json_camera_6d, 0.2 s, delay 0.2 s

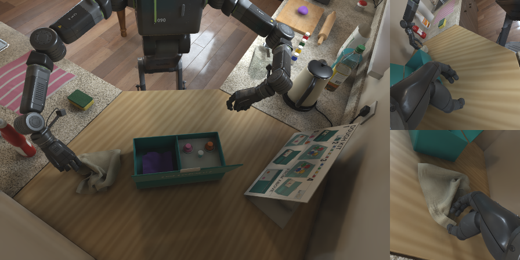R -478 130 996, -10 54 84, 80 54 -25, 26, tips 15 26 124, 24 67 126, 6 67 125, -10 40 66, -21 39 60. L 189 -99 1112, -12 52 84, 99 10 8, 46, tips 15 -16 124, 24 -77 125, 6 -77 125, -10 -40 66, -21 -39 60. Base. Camera 988, 12 -52 -85
{"right": {"position": [-0.478, 0.130, 0.996], "rotation": [0.586, -0.650, 0.484, 0.804, 0.538, -0.251], "gripper": 0.026, "thumb": [0.015, 0.026, 0.124], "index": [0.024, 0.067, 0.126], "middle": [0.006, 0.067, 0.125], "ring": [-0.010, 0.040, 0.066], "little": [-0.021, 0.039, 0.060]}, "left": {"position": [0.189, -0.099, 1.112], "rotation": [0.038, -0.847, 0.531, 0.992, 0.097, 0.083], "gripper": 0.046, "thumb": [0.015, -0.016, 0.124], "index": [0.024, -0.077, 0.125], "middle": [0.006, -0.077, 0.125], "ring": [-0.010, -0.040, 0.066], "little": [-0.021, -0.039, 0.060]}, "base": [0.000, 0.000, 0.000]}

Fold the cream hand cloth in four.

{"right": {"position": [-0.478, 0.134, 1.001], "rotation": [0.586, -0.651, 0.483, 0.806, 0.530, -0.264], "gripper": 0.026, "thumb": [0.015, 0.027, 0.124], "index": [0.024, 0.067, 0.126], "middle": [0.006, 0.067, 0.125], "ring": [-0.010, 0.040, 0.065], "little": [-0.021, 0.039, 0.060]}, "left": {"position": [0.189, -0.099, 1.112], "rotation": [0.038, -0.846, 0.531, 0.992, 0.097, 0.085], "gripper": 0.046, "thumb": [0.015, -0.017, 0.124], "index": [0.024, -0.077, 0.125], "middle": [0.006, -0.077, 0.125], "ring": [-0.009, -0.040, 0.065], "little": [-0.022, -0.040, 0.059]}, "base": [0.000, 0.000, 0.000]}
